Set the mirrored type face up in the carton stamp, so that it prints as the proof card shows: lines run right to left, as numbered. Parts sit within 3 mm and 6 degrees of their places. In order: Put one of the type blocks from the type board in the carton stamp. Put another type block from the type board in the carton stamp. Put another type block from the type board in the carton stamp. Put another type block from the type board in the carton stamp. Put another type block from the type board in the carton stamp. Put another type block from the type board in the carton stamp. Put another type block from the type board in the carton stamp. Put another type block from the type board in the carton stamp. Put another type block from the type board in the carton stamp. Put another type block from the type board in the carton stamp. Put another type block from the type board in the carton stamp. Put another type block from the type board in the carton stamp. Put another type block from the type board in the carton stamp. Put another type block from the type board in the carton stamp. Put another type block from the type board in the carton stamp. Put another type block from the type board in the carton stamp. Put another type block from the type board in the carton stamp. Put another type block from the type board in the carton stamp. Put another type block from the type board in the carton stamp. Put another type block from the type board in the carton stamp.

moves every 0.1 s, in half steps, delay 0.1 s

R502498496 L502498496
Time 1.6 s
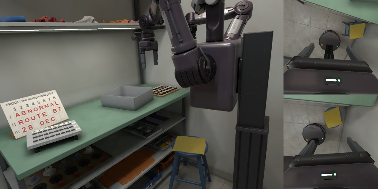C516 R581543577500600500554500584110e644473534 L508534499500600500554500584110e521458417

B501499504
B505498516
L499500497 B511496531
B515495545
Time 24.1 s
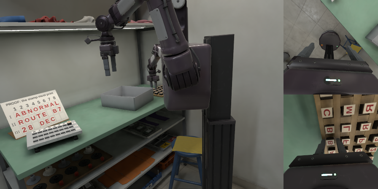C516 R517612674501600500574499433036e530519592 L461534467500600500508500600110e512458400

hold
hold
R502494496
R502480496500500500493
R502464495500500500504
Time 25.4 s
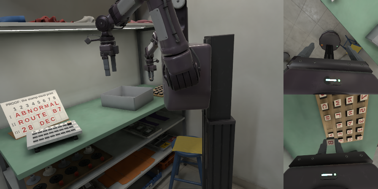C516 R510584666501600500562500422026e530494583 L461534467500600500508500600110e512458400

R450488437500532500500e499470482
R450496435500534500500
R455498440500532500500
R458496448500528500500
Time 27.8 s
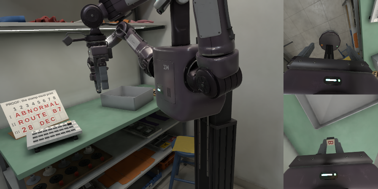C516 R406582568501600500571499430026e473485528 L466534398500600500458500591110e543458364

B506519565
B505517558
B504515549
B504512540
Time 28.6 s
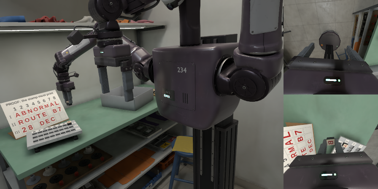C516 R382582518501600500586500449026e456485496 L481534368500600500437500578110e564458354

hold
hold
hold
hold
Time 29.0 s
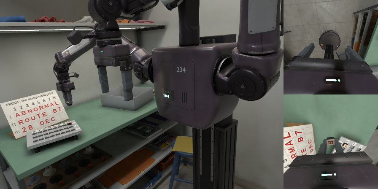C516 R382582518501600500586499449026e456485496 L481534368500600500438500578110e564458354

hold
hold
hold
R504498486500506500500
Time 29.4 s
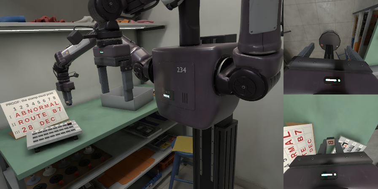C516 R382582518501600500586499449026e456485496 L481534368500600500438500578110e564458354

R505496469500512500500
R505496452500522500500
R507500437500528500500
R508504429500530500500
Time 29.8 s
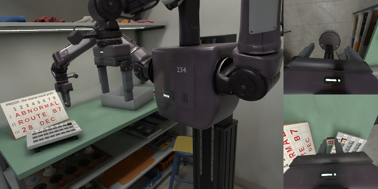C516 R382582508501600500577499436026e457484496 L481534368500600500438500578110e564458354

R507510426500532500500
R507522428500532500500
R505534436500528500500
R505542452499522502500
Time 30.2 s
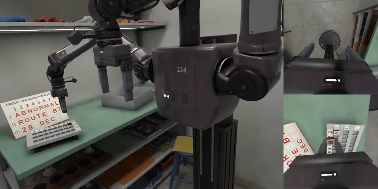C516 R383588491501600500558500419026e455485496 L481534368500600500438500578110e563458354

R505546469499514502500
R504536486
R502522495500502500500
R503510497
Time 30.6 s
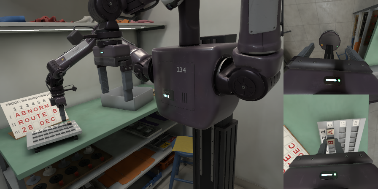C516 R383596488501600500554499416026e452490497 L481534368500600500438500578110e564458354

hold
hold
R504496502
hold
hold
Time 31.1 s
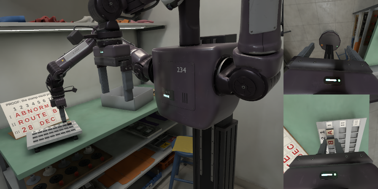C516 R383596488501600500554499416026e452490497 L481534368500600500438500578110e564458354

hold
hold
R501510498
R501524498
R502528501
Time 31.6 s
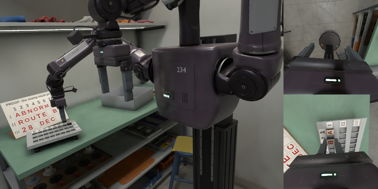C516 R383598488501600500554499416026e451491497 L481534368500600500438500578110e564458354

R502524501
R504518500
R504510500499500502512
R503504499
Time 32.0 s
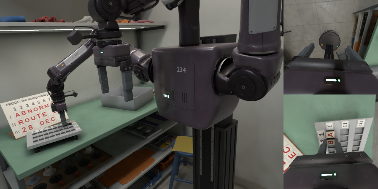C516 R383603488501600500554499416026e450494497 L481534368500600500438500578110e564458354

hold
hold
hold
hold
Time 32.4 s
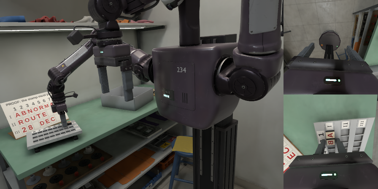C516 R383604488501600500554499416038e449494497 L481534368500600500438500578110e564458354

R504484500
R504468500
R504450506
R503440517
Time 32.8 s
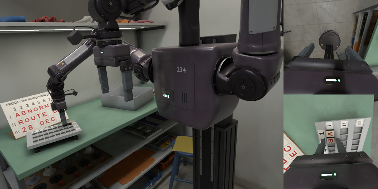C516 R383598489501600500554499416038e452491497 L481534368500600500438500578110e564458354

R504440535
R503448552
R502460563
R503472570500498500500
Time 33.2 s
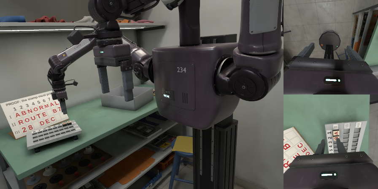C516 R383587499500600500554499416038e456486498 L481534368500600500438500578110e563458354

R504482572500486500500
R503486574500470500500
R503490574500464500500
R503494574502464501500
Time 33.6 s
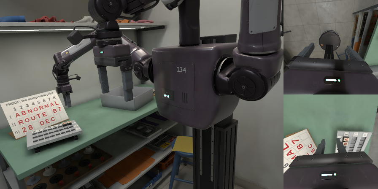C516 R383584516501600499569499428038e457486499 L481534368500600500438500578110e563458354

R505498575502464501500
R505498575500464500500
R503498574500464500500
R503498574502464501500
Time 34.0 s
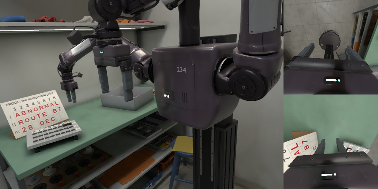C516 R383584533501600500586499450038e455489499 L481534368500600500438500578110e564458354

R503498576502464501500
R504498577500464500500
R505498575500464500500
R504498572500464500500
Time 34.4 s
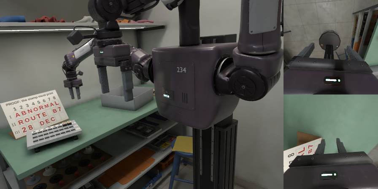C516 R383584550501600500597499476038e452496502 L481534368500600500438500578110e564458354

R504498568502464501500
R504498559502464501500
R503498541499466502500
R504498526499468502500
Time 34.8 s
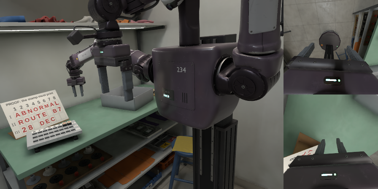C516 R383584563501600500600499504038e450505506 L481534368500600500438500578110e564458354

R504498511502480501500
hold
R503496497500500500500
hold
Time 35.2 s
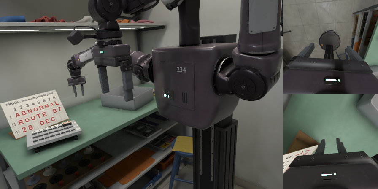C516 R383584565501600501599499513038e450506507 L481534368500600500438500578110e564458354

R504498500
hold
B499498495
B499495485
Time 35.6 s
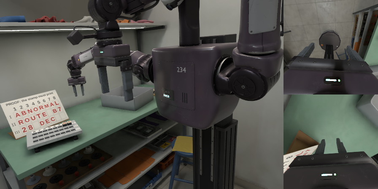C516 R384584566501600501599499512038e450507508 L481534368500600500438500578110e563458354

B498491474
B496488464
B495484455
B494481446
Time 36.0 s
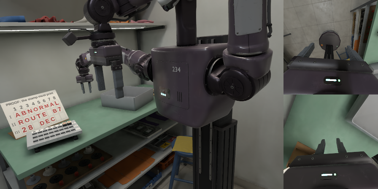C516 R397584588501600501600499502038e457507524 L473534382500600500447500585110e553458359

B493479439
B492478434
B492477429
B491476426
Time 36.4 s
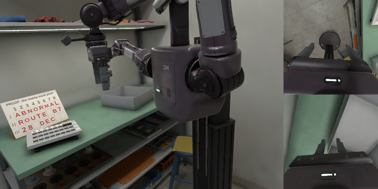C516 R430584627501600500598499481038e476507551 L462534409500600500465500594110e536458370

B491475424
B491474423
B491474424
B492475427
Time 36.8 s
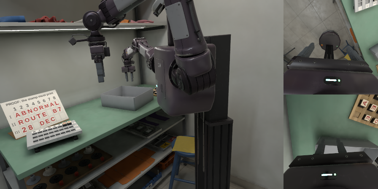C516 R483584666501600500590499456038e504507578 L457534448500600500491500600110e519458387

B492477431
B493479436
B493481443
B494484451
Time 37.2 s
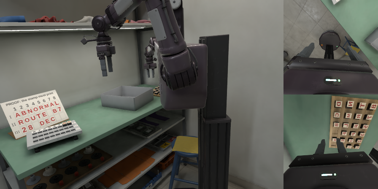C516 R523584682501600500581499441038e532506594 L459534472500600500509500600110e509458405

B496487460
B497490469
B498493479
B499496490
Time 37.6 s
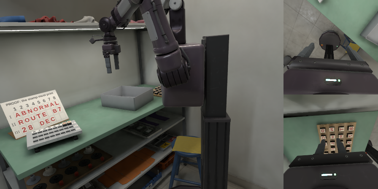C516 R547584689501600499574499433038e547506600 L462534486500600500519500598110e505458414

hold
hold
hold
hold
